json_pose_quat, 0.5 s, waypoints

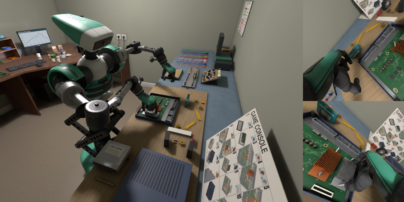R 424 9 61, 0 0 -100, 100 -1 0, 45, tips 14 7 124, 14 87 125, 6 45 63, -10 43 56, -22 42 51. L 472 275 152, 0 1 -100, -95 30 0, 30, tips 16 -14 110, 16 -75 109, 6 -43 74, -10 -40 66, -21 -39 59. Base. Camera 698 -702 644, -29 78 -55, 94 34 -1
{"right": {"position": [0.424, 0.009, 0.061], "rotation": [0.003, 0.711, 0.703, 0.000], "gripper": 0.045, "thumb": [0.014, 0.007, 0.124], "index": [0.014, 0.087, 0.125], "middle": [0.006, 0.045, 0.063], "ring": [-0.010, 0.043, 0.056], "little": [-0.022, 0.042, 0.051]}, "left": {"position": [0.472, 0.275, 0.152], "rotation": [0.002, -0.592, 0.806, 0.003], "gripper": 0.030, "thumb": [0.016, -0.014, 0.110], "index": [0.016, -0.075, 0.109], "middle": [0.006, -0.043, 0.074], "ring": [-0.010, -0.040, 0.066], "little": [-0.021, -0.039, 0.059]}, "base": [0.000, 0.000, 0.000]}

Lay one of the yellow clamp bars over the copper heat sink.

{"right": {"position": [0.430, -0.017, 0.107], "rotation": [-0.001, 0.709, 0.706, 0.005], "gripper": 0.051, "thumb": [0.014, 0.003, 0.124], "index": [0.015, 0.092, 0.125], "middle": [0.006, 0.043, 0.074], "ring": [-0.010, 0.041, 0.064], "little": [-0.021, 0.039, 0.058]}, "left": {"position": [0.574, 0.212, 0.136], "rotation": [0.006, -0.694, 0.720, -0.001], "gripper": 0.017, "thumb": [0.016, -0.023, 0.107], "index": [0.017, -0.067, 0.108], "ring": [-0.010, -0.041, 0.066], "little": [-0.021, -0.040, 0.059]}}
